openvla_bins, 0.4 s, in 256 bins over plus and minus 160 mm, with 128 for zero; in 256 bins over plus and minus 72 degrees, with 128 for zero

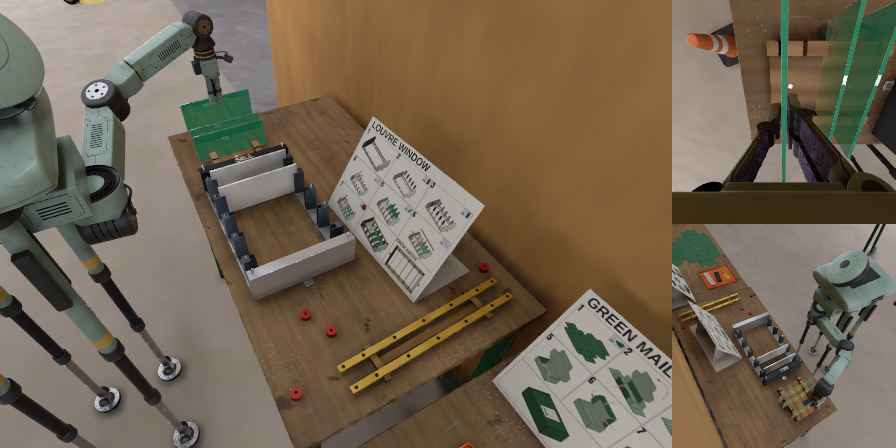R -417 -434 1401, 0 69 72, 46 64 -61, 6. Base. Camera 871, 0 -69 -72

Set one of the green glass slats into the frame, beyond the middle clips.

155 130 56 128 128 128 0 128 128 128
